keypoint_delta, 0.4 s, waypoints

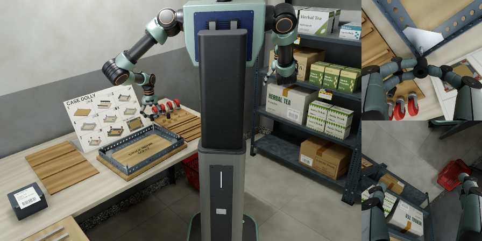R 539 673 1724, 0 100 0, -99 0 16, 126, tips 0 -75 146, 12 74 147, -12 74 147. L -214 790 1585, 1 100 -1, -99 0 -12, 15, tips 0 16 129, 12 -15 131, -12 -16 130. Base. Camera 895, -3 46 89, 100 6 0

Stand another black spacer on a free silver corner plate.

R500500500t500500500i500500500m500500500 L500504486519500500491499497t500498499i500504498m500503499 B500500500
